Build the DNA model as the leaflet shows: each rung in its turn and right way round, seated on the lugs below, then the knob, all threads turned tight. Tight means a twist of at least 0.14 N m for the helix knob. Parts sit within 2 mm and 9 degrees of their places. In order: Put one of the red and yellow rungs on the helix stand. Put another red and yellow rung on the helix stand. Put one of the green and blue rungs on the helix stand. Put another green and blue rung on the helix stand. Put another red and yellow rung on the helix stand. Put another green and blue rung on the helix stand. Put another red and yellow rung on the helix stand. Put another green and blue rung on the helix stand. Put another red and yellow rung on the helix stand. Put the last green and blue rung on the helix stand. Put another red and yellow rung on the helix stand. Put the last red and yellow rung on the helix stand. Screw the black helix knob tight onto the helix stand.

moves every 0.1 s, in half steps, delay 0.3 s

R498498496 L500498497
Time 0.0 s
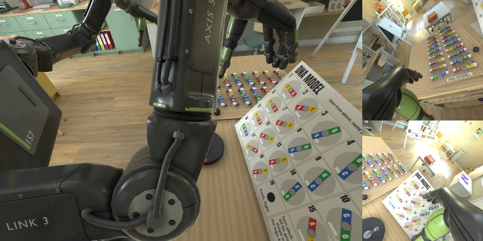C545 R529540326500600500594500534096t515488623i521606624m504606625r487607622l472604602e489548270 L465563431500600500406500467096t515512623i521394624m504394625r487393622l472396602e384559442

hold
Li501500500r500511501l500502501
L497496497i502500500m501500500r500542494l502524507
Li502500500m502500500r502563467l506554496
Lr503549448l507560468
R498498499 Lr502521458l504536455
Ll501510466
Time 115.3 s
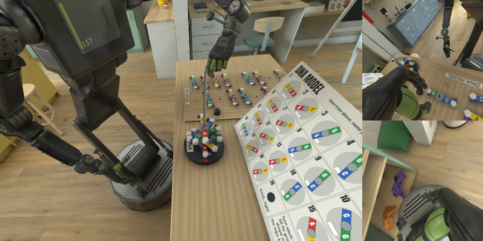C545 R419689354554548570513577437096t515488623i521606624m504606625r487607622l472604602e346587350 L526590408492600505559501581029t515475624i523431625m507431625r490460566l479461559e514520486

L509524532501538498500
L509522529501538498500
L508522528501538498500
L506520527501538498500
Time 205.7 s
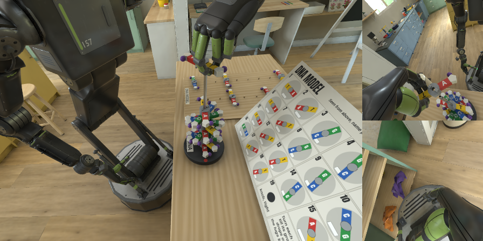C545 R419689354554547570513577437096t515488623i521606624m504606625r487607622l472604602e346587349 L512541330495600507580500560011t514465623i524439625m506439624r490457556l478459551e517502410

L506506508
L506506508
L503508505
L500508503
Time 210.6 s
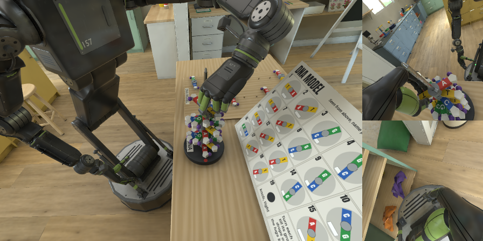C545 R419689354554547570513577437096t515488623i521606624m504606625r487607622l472604602e346587349 L514574332492600505582503558011t514465624i524440624m506439624r490457556l478459551e520520412

Lt500503500i500497500m500497500
Lt500502500i500498500m500498500
hold
L499494502t500506500i500495500m500495500r500501502l500501502
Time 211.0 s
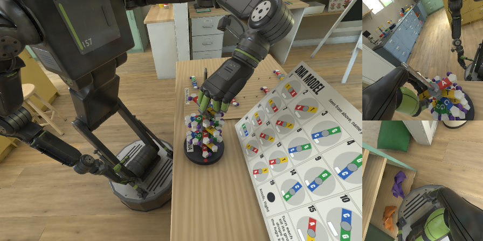C545 R419689354554547570513577437096t515488623i521606624m504606625r487607622l472604602e346587349 L514574332492600505582503558015t514468624i524438625m506437625r490457556l478459551e520520412

L500476500t501507500r500501504l501503503
L504458495500498500500i500496501m500496501r501503505l501502505
L511454488500490500500i500498501r500501506e495472490
L514458481500480500500r500500504
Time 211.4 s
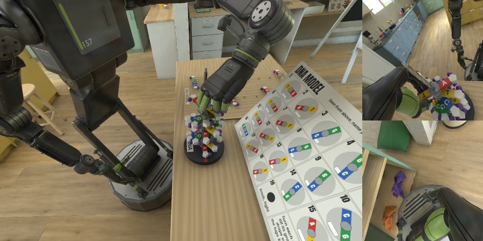C545 R419689354554547570513577437096t515488623i521606624m504606625r487607622l472604602e346587349 L514574332492600505582503558022t514471624i524434624m506434624r490458557l478459552e520520412

L521462479500470500500r500499503l500500502
L526470483500464500500r500500502
L525482498498462499500r500500502l500500502
L520496517498464499500
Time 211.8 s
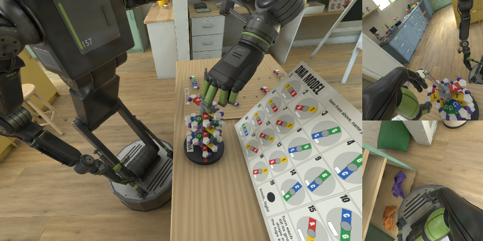C545 R419689354554547570513577437096t515488623i521606624m504606625r487607622l472604602e346586349 L516565329492600505575503566029t515475624i524431625m506431625r490459563l479461557e520515411

L519508533500464500500r500500501l501500501e517482565
L517514541500462500500
L516520549500462500500
L515524553500462500500
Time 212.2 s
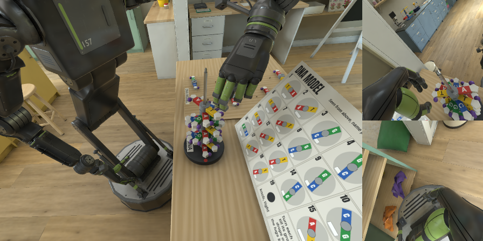C545 R419689354554547570513577437096t515488623i521606624m504606625r487607622l472604602e346587349 L522563329491600502554503584029t515475624i524431625m506431626r490459565l478461559e522512416

L515528556500464500500
L515526556500464500500
L515526556500464500500e498478560
L515526556500462500500e494470556
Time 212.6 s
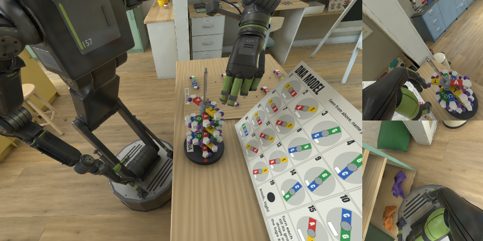C545 R419689354554547570513577437096t515488623i521606624m504606625r487607622l472604602e346587349 L526569340491600500525502597029t515475624i524431625m506431626r490459566l479461559e525509436

L515526556500462500500e491466550
L515526556500464500500e490470542
L514526554501464498500e490480542
L514526554503462500500e492492543
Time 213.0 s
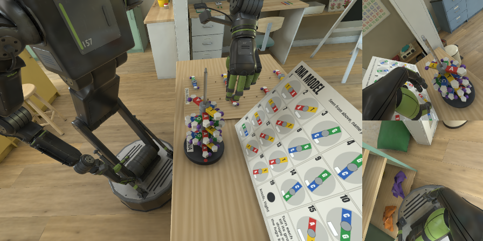C545 R419689354554548570513577437096t515488623i521606624m504606625r487607622l472604602e346587349 L529574351491600498501502600029t515475624i524431625m506431626r490459566l479461559e525505445

L515526553502462501500e495510546
L515526553500462500500e496528550
L515528553500462500500e495540557
L516526551500462500500e494544553
